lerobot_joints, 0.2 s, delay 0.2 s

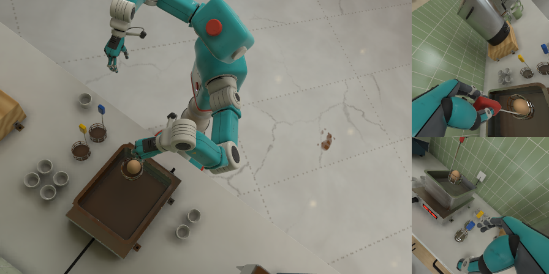R joints 102 36 -71 96 -76 73 -159, 346 -14 318, -23 20 -95, 68 73 0, 50, tips 10 1 82, 16 61 83, 5 61 83, -6 27 43, -14 26 39. L joints 136 71 -85 86 93 -99 13, 322 309 408, 3 -1 -100, -100 6 -3, 9, tips 10 -20 82, 13 -40 83, 3 -40 83, -8 -33 80, -18 -34 73. Torso joints 438. Camera 414 584 1295, -28 -31 -91, -96 18 23
{"right_j1.pos": 101.6, "right_j2.pos": 36.4, "right_j3.pos": -71.2, "right_j4.pos": 95.5, "right_j5.pos": -75.5, "right_j6.pos": 72.7, "right_j7.pos": -158.7, "right_grip.pos": 79, "right_thumb_x.pos": 9.7, "right_thumb_y.pos": 0.9, "right_thumb_z.pos": 82.1, "right_index_x.pos": 16.0, "right_index_y.pos": 60.8, "right_index_z.pos": 83.0, "right_middle_x.pos": 4.6, "right_middle_y.pos": 61.0, "right_middle_z.pos": 82.8, "right_ring_x.pos": -6.1, "right_ring_y.pos": 26.9, "right_ring_z.pos": 43.1, "right_little_x.pos": -14.3, "right_little_y.pos": 25.8, "right_little_z.pos": 39.3, "left_j1.pos": 135.8, "left_j2.pos": 71.0, "left_j3.pos": -84.7, "left_j4.pos": 85.8, "left_j5.pos": 92.8, "left_j6.pos": -98.6, "left_j7.pos": 12.8, "left_grip.pos": 15, "left_thumb_x.pos": 9.6, "left_thumb_y.pos": -20.4, "left_thumb_z.pos": 81.9, "left_index_x.pos": 12.7, "left_index_y.pos": -39.6, "left_index_z.pos": 83.4, "left_middle_x.pos": 2.9, "left_middle_y.pos": -39.8, "left_middle_z.pos": 82.9, "left_ring_x.pos": -8.1, "left_ring_y.pos": -32.7, "left_ring_z.pos": 80.4, "left_little_x.pos": -18.5, "left_little_y.pos": -34.0, "left_little_z.pos": 72.5, "t1.pos": 438.1}

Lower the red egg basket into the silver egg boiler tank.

{"right_j1.pos": 101.5, "right_j2.pos": 36.5, "right_j3.pos": -71.3, "right_j4.pos": 95.7, "right_j5.pos": -75.5, "right_j6.pos": 72.6, "right_j7.pos": -158.7, "right_grip.pos": 80, "right_thumb_x.pos": 9.7, "right_thumb_y.pos": 0.6, "right_thumb_z.pos": 82.1, "right_index_x.pos": 16.0, "right_index_y.pos": 60.9, "right_index_z.pos": 83.0, "right_middle_x.pos": 4.5, "right_middle_y.pos": 61.1, "right_middle_z.pos": 82.8, "right_ring_x.pos": -6.1, "right_ring_y.pos": 26.9, "right_ring_z.pos": 43.2, "right_little_x.pos": -14.4, "right_little_y.pos": 26.3, "right_little_z.pos": 38.8, "left_j1.pos": 132.0, "left_j2.pos": 78.1, "left_j3.pos": -91.2, "left_j4.pos": 80.3, "left_j5.pos": 90.5, "left_j6.pos": -88.7, "left_j7.pos": 1.6, "left_grip.pos": 0, "left_thumb_x.pos": 10.3, "left_thumb_y.pos": -34.2, "left_thumb_z.pos": 77.0, "left_index_x.pos": 13.4, "left_index_y.pos": -30.0, "left_index_z.pos": 79.2, "left_middle_x.pos": 2.6, "left_middle_y.pos": -34.3, "left_middle_z.pos": 80.8, "left_ring_x.pos": -8.1, "left_ring_y.pos": -33.5, "left_ring_z.pos": 80.4, "left_little_x.pos": -18.3, "left_little_y.pos": -34.9, "left_little_z.pos": 72.5, "t1.pos": 438.8}
